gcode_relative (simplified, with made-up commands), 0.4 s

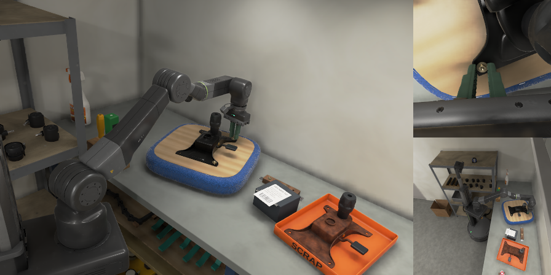R 755 250 1030, 0 0 -100, -31 95 0, 15. Base. Camera -21 -822 1711, 45 76 -47, 88 -46 9

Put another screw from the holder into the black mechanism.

G91 G1 X6.2 Y-31.0 Z31.9 A-0.2 B0.1 C-1.8 S15.4
